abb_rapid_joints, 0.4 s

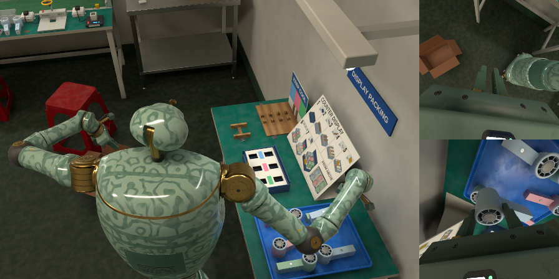R joints -20 44 54 91 100 -122 -49, 231 -648 178, 22 6 -97, -82 55 -15, 57. L joints 66 71 -77 105 -108 67 -49, 454 316 214, 22 -37 -90, -87 -50 -1, 14. Torso joints 422. Base. Camera -739 -244 1489, 70 8 -71, 9 -100 -2
T_ROB_R: MoveAbsJ [-20.4,44.1,54.2,90.8,99.9,-122.3,-49.2], vmax, fine, tool0;
T_ROB_R: g_MoveTo 56.6;
T_ROB_L: MoveAbsJ [65.5,71.1,-76.6,105.3,-107.9,66.8,-48.8], vmax, fine, tool0;
T_ROB_L: g_MoveTo 13.8;
Set_torso [421.6];
Set_base [0.0,0.0,0.0];

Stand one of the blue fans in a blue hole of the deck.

T_ROB_R: MoveAbsJ [-18.9,38.4,42.6,117.1,81.0,-118.3,-33.5], vmax, fine, tool0;
T_ROB_R: g_MoveTo 46.7;
T_ROB_L: MoveAbsJ [65.5,71.1,-76.6,105.2,-107.9,66.8,-48.9], vmax, fine, tool0;
Set_base [-0.1,-0.1,0.0];
